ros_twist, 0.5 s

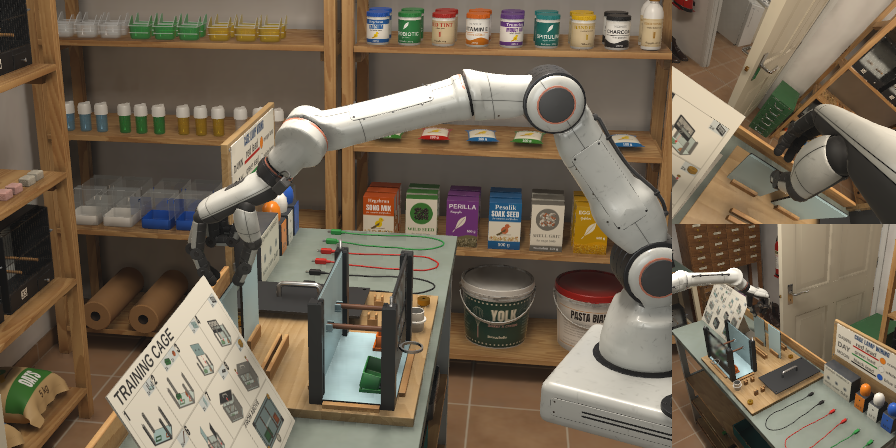R 704 385 227, 4 1 -100, 93 36 4, 25, tips 21 44 176, 34 89 178, 9 90 178, -14 57 94, -30 56 84. Base. Camera -323 1701 889, 49 -81 -32, -86 -52 -1

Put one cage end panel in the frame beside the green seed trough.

twist: {linear: {x: -0.001, y: 0.001, z: -0.019}, angular: {x: 0.00, y: -0.01, z: 0.00}}
gripper: {position: 0.023}
thumb: {thumb_x: 0.000, thumb_y: 0.000, thumb_z: 0.000}
index: {index_x: 0.000, index_y: -0.003, index_z: 0.001}
middle: {middle_x: 0.000, middle_y: -0.003, middle_z: 0.000}
ring: {ring_x: 0.000, ring_y: 0.000, ring_z: 0.000}
little: {little_x: 0.000, little_y: 0.000, little_z: 0.000}
cmd_vel: {linear: {x: 0.000, y: 0.000}, angular: {z: 0.000}}
